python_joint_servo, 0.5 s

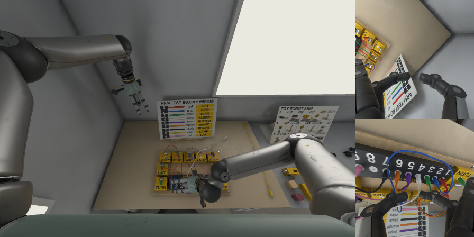R joints 60 37 -115 131 -41 -67 45, 310 -68 96, 38 22 -90, -36 93 7, 21, tips 0 -22 129, 23 103 129, 0 16 131, -23 103 129. L joints 112 23 -125 67 -73 28 -13, 658 238 341, 0 -1 -100, 82 57 0, 16, tips 0 18 129, 23 -103 129, 0 -16 131, -23 -103 129. Torso joints 839. Base. Head 0 49. Camera 133 -2 803, 66 0 -75, 0 -100 0
right.servo_j([1.040, 0.646, -2.000, 2.288, -0.711, -1.170, 0.784])
right.gripper.move(0.021)
right.move_thumb(0.000, -0.022, 0.129)
right.move_index(0.023, 0.103, 0.129)
right.move_middle(0.000, 0.016, 0.131)
right.move_ring(-0.023, 0.103, 0.129)
left.servo_j([1.947, 0.398, -2.177, 1.168, -1.274, 0.494, -0.222])
left.gripper.move(0.016)
left.move_thumb(0.000, 0.018, 0.129)
left.move_index(0.023, -0.103, 0.129)
left.move_middle(0.000, -0.016, 0.131)
left.move_ring(-0.023, -0.103, 0.129)
torso.move(0.839)
base.move(0.000, 0.000, 0.000)
head.move(0.001, 0.851)

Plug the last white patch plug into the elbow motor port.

right.servo_j([1.267, 0.608, -1.881, 2.383, -1.354, -0.715, 1.346])
right.gripper.move(0.016)
right.move_thumb(0.000, -0.018, 0.129)
right.move_index(0.023, 0.102, 0.129)
right.move_middle(0.000, 0.017, 0.131)
left.servo_j([1.947, 0.398, -2.176, 1.170, -1.274, 0.492, -0.221])
head.move(0.004, 0.851)
